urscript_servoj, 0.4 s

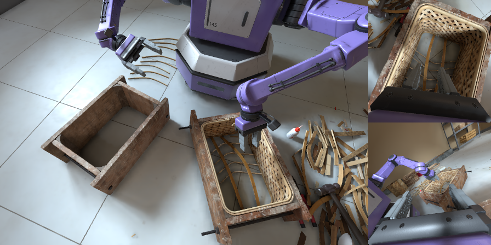R joints 140 100 30 121 2 -58 122, 431 -213 347, 25 97 -7, 91 -26 -32, 94. L joints 117 35 47 109 51 82 92, 543 220 186, 36 32 -88, 66 -75 0, 42. Torso joints 21. Camera 885 71 792, -49 -16 -86, -34 94 2
servoj([2.4491, 1.7420, 0.5276, 2.1153, 0.0410, -1.0090, 2.1251]) # right
rq_move(0) # right
servoj([2.0465, 0.6116, 0.8208, 1.8945, 0.8978, 1.4227, 1.6125]) # left
rq_move(141) # left
set_torso([0.021])

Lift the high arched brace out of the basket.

servoj([2.4494, 1.7419, 0.5269, 2.1150, 0.0418, -1.0092, 2.1245]) # right
servoj([2.0014, 0.6051, 0.8093, 1.8694, 0.8707, 1.3930, 1.6353]) # left
